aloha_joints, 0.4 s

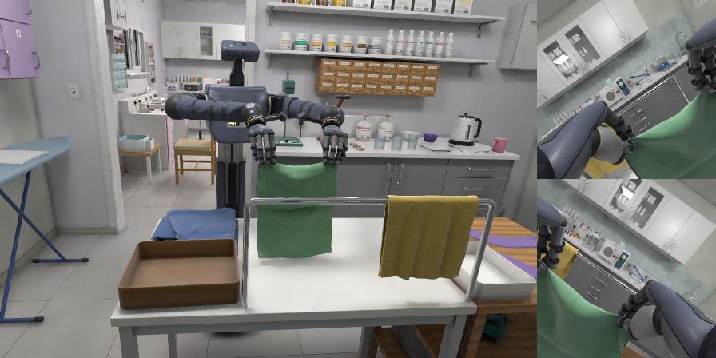R joints 94 16 -92 71 32 -59 79, 774 -36 348, 49 5 -87, 87 -8 48, 0, tips 17 38 125, 22 53 126, 4 53 126, -13 47 122, -28 49 109. L joints 86 30 -76 64 60 -35 29, 804 139 349, 44 -22 -87, -85 23 -48, 0, tips 15 -35 124, 21 -50 126, 5 -50 124, -13 -47 122, -27 -49 109. Torso joints 742. Base. Camera 1730 -333 614, -91 28 -31, 28 96 4
[1.495, 0.515, -1.334, 1.112, 1.045, -0.610, 0.503, 0.00, 0.015, -0.035, 0.124, 0.021, -0.050, 0.126, 0.005, -0.050, 0.124, -0.013, -0.047, 0.122, -0.027, -0.049, 0.109, 1.635, 0.272, -1.602, 1.233, 0.557, -1.033, 1.385, 0.00, 0.017, 0.038, 0.125, 0.022, 0.053, 0.126, 0.004, 0.053, 0.126, -0.013, 0.047, 0.122, -0.028, 0.049, 0.109, 0.742, 0.000, 0.000, 0.000]

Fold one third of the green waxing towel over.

[1.499, 0.511, -1.331, 1.112, 1.021, -0.610, 0.520, 0.00, 0.019, -0.067, 0.110, 0.019, -0.031, 0.116, 0.005, -0.043, 0.121, -0.013, -0.047, 0.121, -0.028, -0.049, 0.109, 1.638, 0.273, -1.597, 1.232, 0.551, -1.030, 1.386, 0.00, 0.019, 0.069, 0.110, 0.019, 0.033, 0.117, 0.005, 0.044, 0.121, -0.013, 0.048, 0.122, -0.028, 0.050, 0.109, 0.742, 0.000, 0.000, 0.000]
